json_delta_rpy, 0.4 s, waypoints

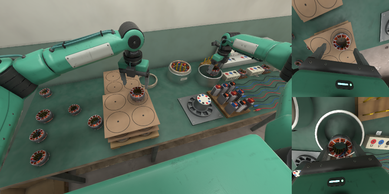R 648 -657 109, 1 1 -100, 25 -97 0, 75. L 517 -83 241, 0 0 -100, -50 -87 0, 92. Base. Head -16 50. Camera 130 -25 613, 62 -17 -77, -27 -96 0

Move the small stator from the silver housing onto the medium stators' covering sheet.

{"right": {"position": {"x": -26.0, "y": 60.5, "z": 53.1}, "rotation": {"roll": 0.1, "pitch": 0.4, "yaw": 0.0}, "grip": 0.59}, "left": {"position": {"x": 16.7, "y": 79.7, "z": -5.6}, "rotation": {"roll": -0.9, "pitch": -1.1, "yaw": -0.7}, "grip": 0.92}, "base": {"forward": 0.1, "left": 0.1, "turn_left": 0.0}}
